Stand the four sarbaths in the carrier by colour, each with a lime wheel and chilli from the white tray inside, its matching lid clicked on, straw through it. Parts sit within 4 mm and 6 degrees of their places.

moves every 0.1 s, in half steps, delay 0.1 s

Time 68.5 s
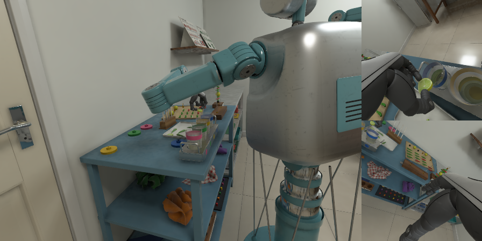C516 R665512517500600500424500565096t515488623i521606624m504606625e726466445 L518561496497600498422496438013t517473606i517433607m506457573e475526419

L514514431498492499500
L509524455498494499500
L504528476498496499500
L501520488
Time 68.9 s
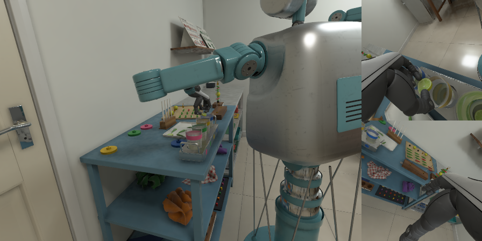C516 R665512517500600500424500565096t515488623i521606624m504606625e726466445 L521563481498600498426497432013t517473606i517433607m506457573e473514403

L500508497
hold
hold
hold
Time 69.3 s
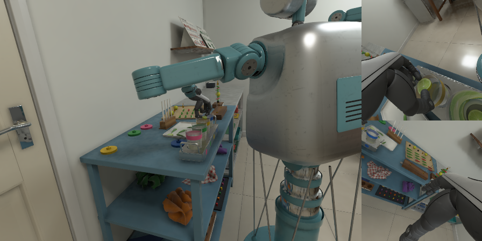C516 R665512517500600500424500565096t515488623i521606624m504606625e726466445 L521566480498600497427497432013t517473606i517433607m506457573e473513402

Li500499500
L500498500t500503500i500496500m500500501
Lt499506500i499493500
L500494500t499507500i499493500m500500501
L500480500m500500501
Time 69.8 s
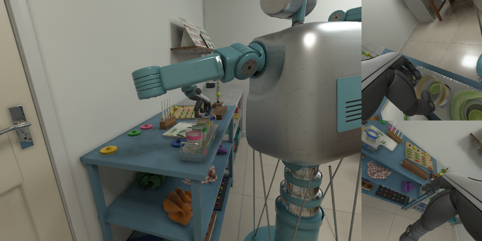C516 R665512517500600500424500565096t515488623i521606624m504606625e726466445 L521566480498600497427497432019t517477606i517429607m506457573e473513402

L500466500
L500462500
L500466500500498500500
L500478500
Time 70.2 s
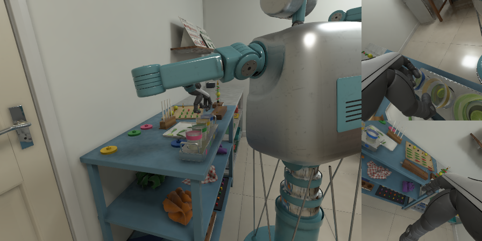C516 R665512517500600500424500565096t515488623i521606624m504606625e726466445 L521558480498600498427497431025t516481606i516425607m506457574e473510402

L500492500500500500500
hold
hold
L479510505t500501500i500498500
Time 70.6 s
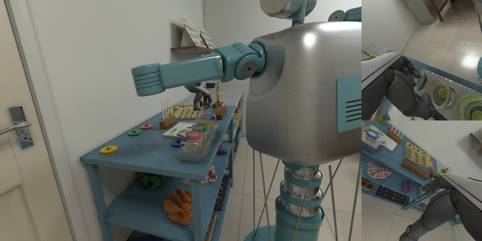C516 R665512517500600500424500565096t515488623i521606624m504606625e726466445 L521557480498600497427497431025t516481606i516425607m506457574e473510402

L456518511499500502500t499508506i499492506
L433528519498500503500t499509508i499492508
L418534523498500503500
L410536525498500503500
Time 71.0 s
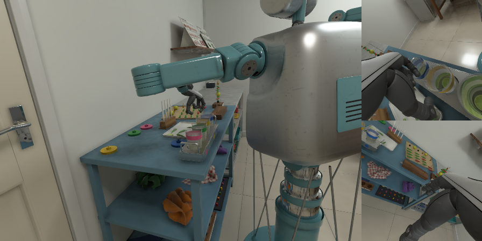C516 R665512517500600500424500565096t515488623i521606624m504606625e726466445 L510561483497600496427495432036t515488612i515418614m506457574e473510401

L408538524497500505500
L407538525497500505500e501528523
L407538525497500505500
L408538526498500506500
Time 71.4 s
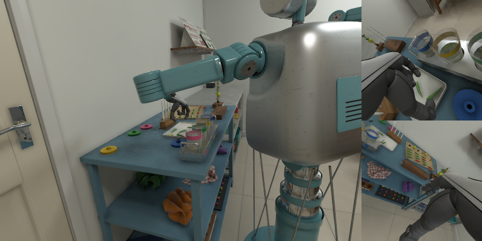C516 R665512517500600500424500565096t515488623i521606624m504606625e726466445 L490569488495600494427492432038t515490614i515417615m506457574e473516405

L410542525498500506500
L412544524497500505500
L421546523497500505500
L441542518498500506500
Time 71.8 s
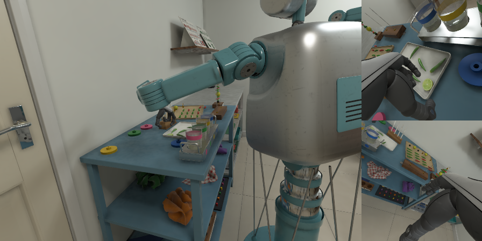C516 R665512517500600500424500565096t515488623i521606624m504606625e726466445 L471579493493599492427489432038t515490614i515417615m506457574e474524414

L463534511
L485520504
hold
hold
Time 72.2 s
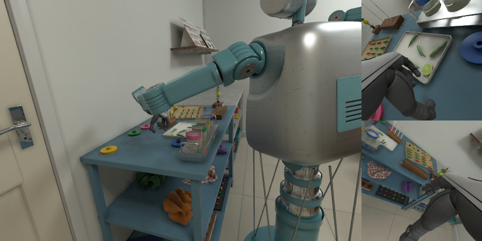C516 R665512517500600500424500565096t515488623i521606624m504606625e726466445 L465585495491599491428487432038t515490614i515417615m506457574e476528420

L500500500
L500502500
L500516500
L501530498499500502500
L500530497
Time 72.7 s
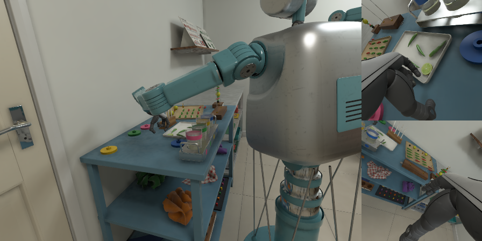C516 R665512517500600500424500565096t515488623i521606624m504606625e726466445 L465586495490599491428487432038t515490614i515417615m506457574e476529420

L501522498
L507510507
L514502515
L518500520
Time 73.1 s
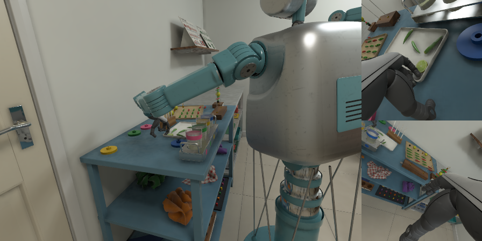C516 R665512517500600500424500565096t515488623i521606624m504606625e726466445 L465591495490599491428486432038t515490614i515417615m506457574e477531421

L518500520
L516500519
L515498517
L509490511
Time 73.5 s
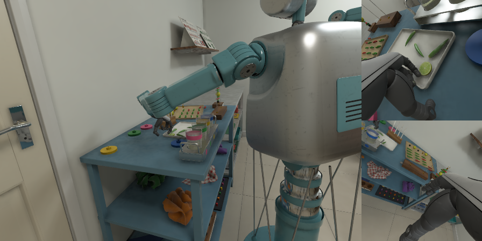C516 R665512517500600500424500565096t515488623i521606624m504606625e726466445 L469591499489599491428486432038t515490614i515417615m506457574e478532424

L503480502
L501478498
L500480500
L500488500
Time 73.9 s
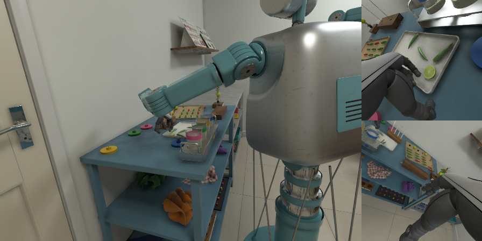C516 R665512517500600500424500565096t515488623i521606624m504606625e726466445 L470588500489599491428486432038t515490614i515417615m506457574e477531424

L500494500
hold
hold
L498502499
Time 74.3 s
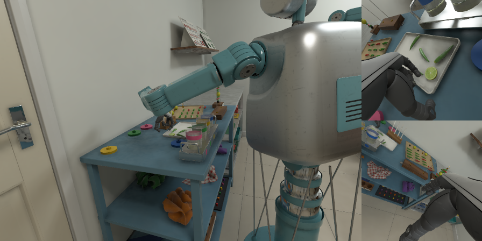C516 R665512517500600500424500565096t515488623i521606624m504606625e726466445 L470586500489599491428486432038t515490614i515417615m506457574e477531424

L494504488501506498500
L488508475500512497500
L485514470498512499500
L487520474500508500500
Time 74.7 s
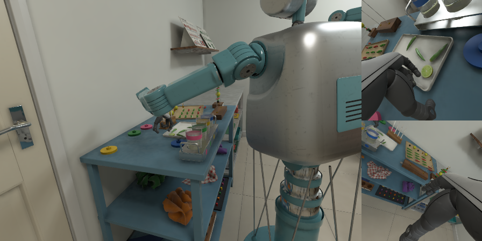C516 R665512517500600500424500565096t515488623i521606624m504606625e726466445 L468587497490599491424487436038t515490614i515417615m506457574e477530423

L491518484
L498516496500502500500
L503510509
L508504520
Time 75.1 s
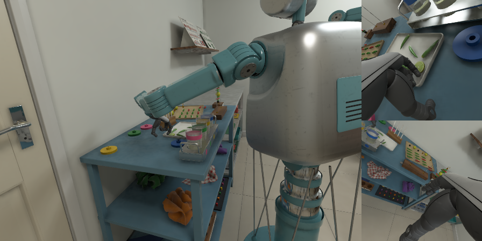C516 R665512517500600500424500565096t515488623i521606624m504606625e726466445 L467591494490599492422487439038t515490614i515417615m506457574e477531421

L510500524
L511498522
L505488513
L502480504
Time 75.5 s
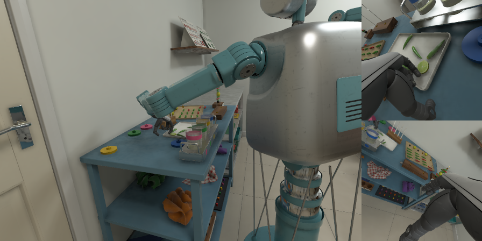C516 R665512517500600500424500565096t515488623i521606624m504606625e726466445 L469591499490599492422487439038t515490614i515417615m506457574e478532425

L500476500
L500480500
L500488500
hold
